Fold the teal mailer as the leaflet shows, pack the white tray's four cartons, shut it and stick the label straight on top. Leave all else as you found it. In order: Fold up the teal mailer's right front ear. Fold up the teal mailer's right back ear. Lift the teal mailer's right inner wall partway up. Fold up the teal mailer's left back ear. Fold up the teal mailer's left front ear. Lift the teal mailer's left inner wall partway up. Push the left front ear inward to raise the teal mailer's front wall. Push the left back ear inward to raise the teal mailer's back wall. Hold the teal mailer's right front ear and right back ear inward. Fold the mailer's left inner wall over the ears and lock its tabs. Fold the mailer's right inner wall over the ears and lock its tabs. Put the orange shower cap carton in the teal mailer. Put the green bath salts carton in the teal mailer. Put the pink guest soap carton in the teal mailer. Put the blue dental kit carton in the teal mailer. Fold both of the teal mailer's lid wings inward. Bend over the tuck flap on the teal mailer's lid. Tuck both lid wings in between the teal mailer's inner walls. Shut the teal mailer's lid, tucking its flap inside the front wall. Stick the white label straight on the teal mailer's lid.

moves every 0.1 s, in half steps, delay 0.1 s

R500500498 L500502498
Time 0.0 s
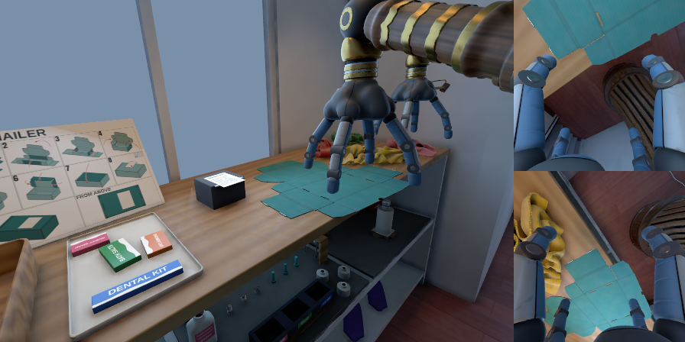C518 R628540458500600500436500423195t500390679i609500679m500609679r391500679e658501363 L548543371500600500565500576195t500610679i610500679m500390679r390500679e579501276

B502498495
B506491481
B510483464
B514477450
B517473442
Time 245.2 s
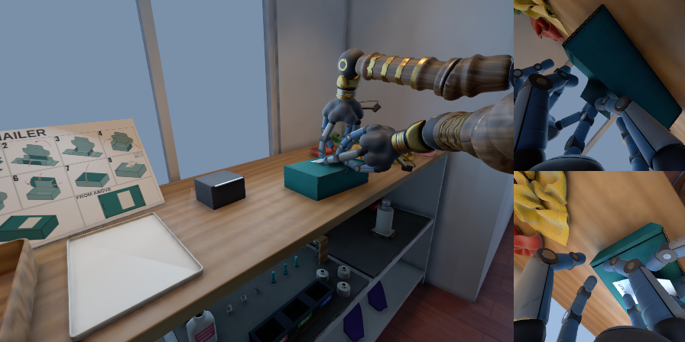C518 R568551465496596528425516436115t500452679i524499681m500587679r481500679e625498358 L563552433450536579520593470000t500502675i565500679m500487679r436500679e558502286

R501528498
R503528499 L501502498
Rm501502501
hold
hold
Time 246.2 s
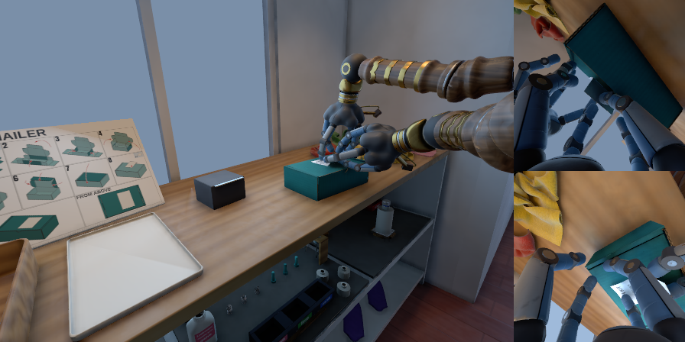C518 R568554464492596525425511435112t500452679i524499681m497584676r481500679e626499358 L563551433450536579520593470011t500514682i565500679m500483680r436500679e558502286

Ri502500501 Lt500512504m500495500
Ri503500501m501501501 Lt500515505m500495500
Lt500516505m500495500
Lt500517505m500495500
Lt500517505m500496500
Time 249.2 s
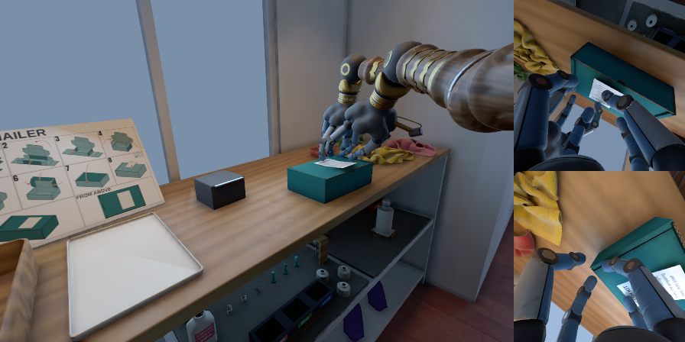C518 R568554464493596525426512434115t500452679i523498680m500587673r481500679e626499358 L567546428488581557517559421028t500520685i565500679m500472679r436500679e556502284

Ri504500502 L498500506474504495500t500492496
Rm500499502 L499502502483502496500t500493496
Rm500499501 L499502502
Lt500498498
hold
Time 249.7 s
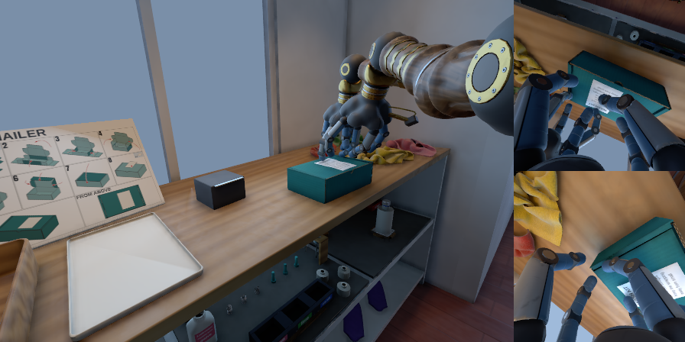C518 R568554464493596525426512434115t500452679i522498679m500587672r481500679e626499358 L568546428492589545516545412020t500510680i565500679m500471679r436500679e554502296

Ri503500501
Ri503500502
Rm500500501 L499504502
hold
L499504502
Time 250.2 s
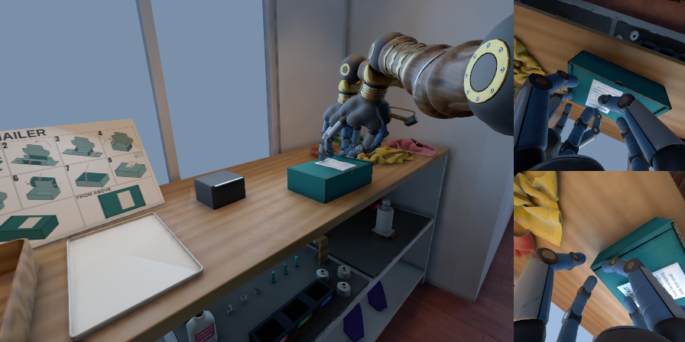C518 R568554464493596526425512434116t500452679i522498679m500588671r481500679e626499358 L568546428492589544516545412020t500510679i565500679m500471679r436500679e554502297

hold
Rm500499502
Rm500499501
L486500488
L460498469
Ri503500501 L435500460502496501500
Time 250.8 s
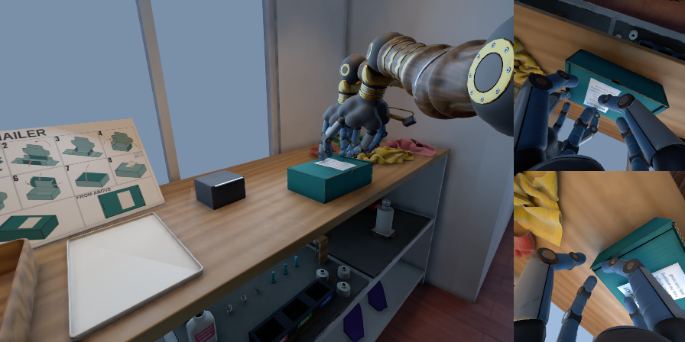C518 R568554464493596526425512434116t500452679i521498679m500588671r481500679e627499358 L565546427492589544516545412020t500510679i565500679m500471679r436500679e554502296

L423504461504492501500
Ri503500502m500500501 L416508464504488501500
Ri503500502 L413512469505484503500
L412512471507482504500
L414514470508482503500
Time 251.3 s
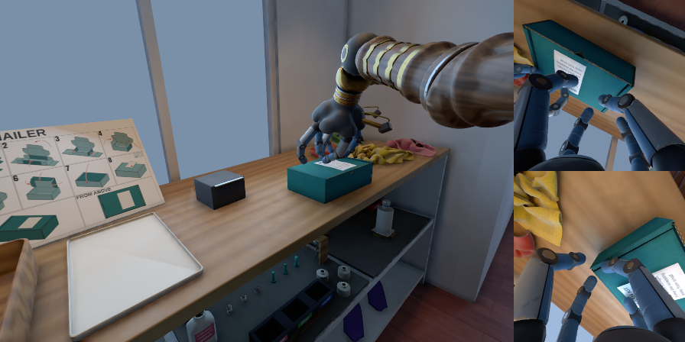C518 R568555464493596526425512434116t500452679i521498678m500588670r481500679e627499358 L542547417486587547525549416020t500510679i565500679m500471679r436500679e555502282

R502514501507502493500 L420516472506482502500
R500510500511500490500 L430520478503484502500
R498504499512498489500m500500501 L455526485503490502500
R498502496512500489500i502500501 L481530492
R498498496512500489500i501500500 L497532498
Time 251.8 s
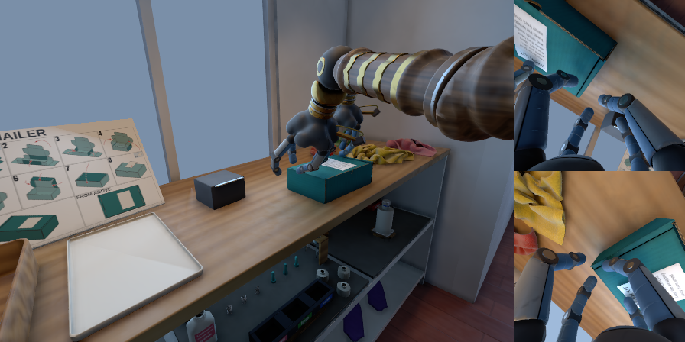C518 R567554464496596529427517434115t500452679i524498680m500587670r481500679e627499358 L524552411479585549535553422020t500510679i565500679m500471680r436500679e557502275

R496496495510498488500i501500500 L501532498
R498496496509500489500 L501524498
R499500497506500494500 L501516496m500500499
hold
hold
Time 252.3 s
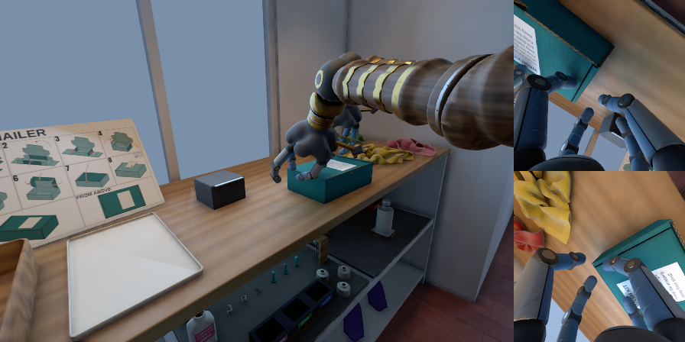C518 R566552463501594534429525434114t500452679i524498680m499586671r481500679e628499357 L524557411480584550535554423020t500510679i564496678m500471679r436500679e557502274

hold
R512504486
R520506473
R526506467 Li500502501
R526506467
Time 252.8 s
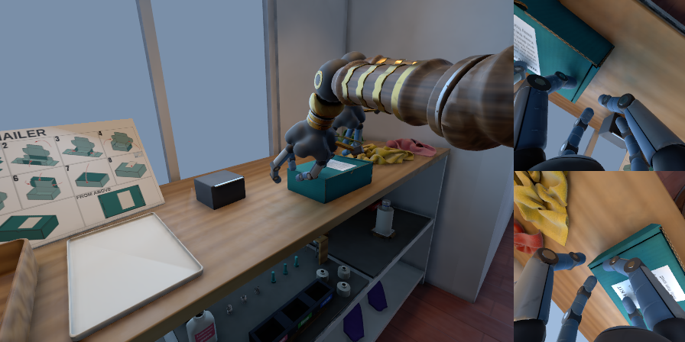C518 R569552459501594535428525435114t500452679i524498680m497586671r481500679e633500356 L524557411481584550535554423020t500510679i564496678m500471679r436500679e557502274

R525506466
R526506467
R526506467
R526506467 Li500502501
R525506469
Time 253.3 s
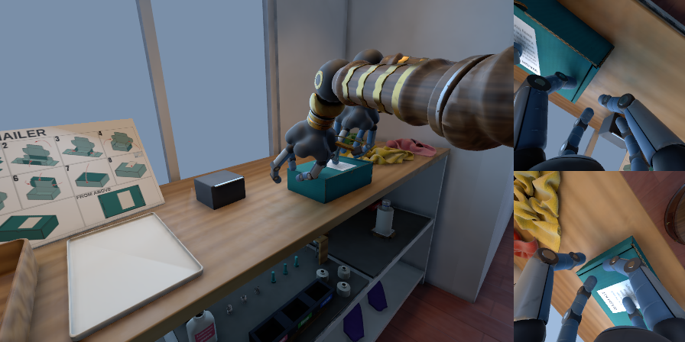C518 R576552450501594535428525435114t500452679i524498680m497586671r481500679e650502357 L524557411481584550535554423020t500510679i564496678m500471679r436500679e557502274

R524506468e556498513
R525506466
R525506469
R516506482 Li500501501
hold
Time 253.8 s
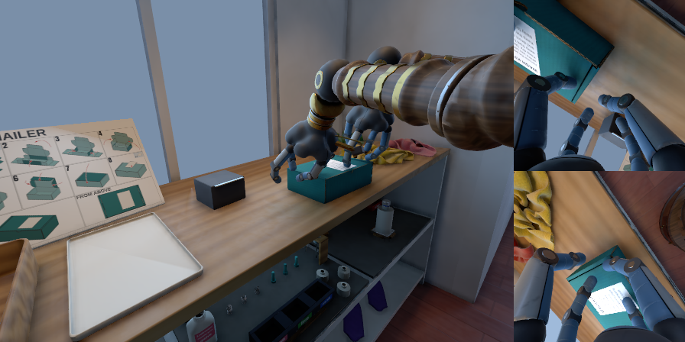C518 R582553442501594535428525435114t500452679i525498680m497586671r481500679e666501360 L524557411480584550535554423020t500510679i564496678m500471679r436500679e557502274

R501504498
hold
R500502500498500499500
R500496507491498503500 Li500501500
R501492513483494508500
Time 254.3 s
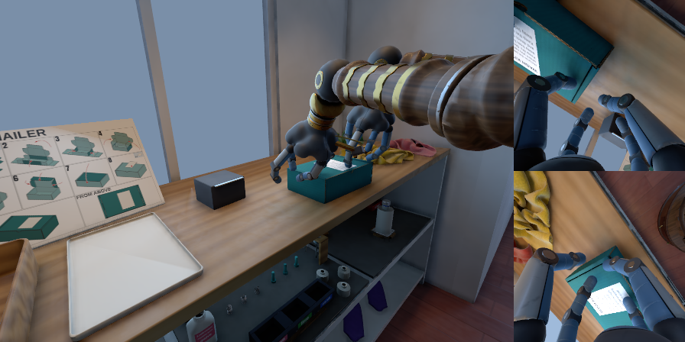C518 R582553442500594533428523434115t500452679i525498680m499587671r481500679e666501360 L524557411480584550535553423020t500510679i564495678m500471679r436500679e557502274

R499506509487496506500
R497522505494500501500
R488518514
R482506524
R478502531i502500501
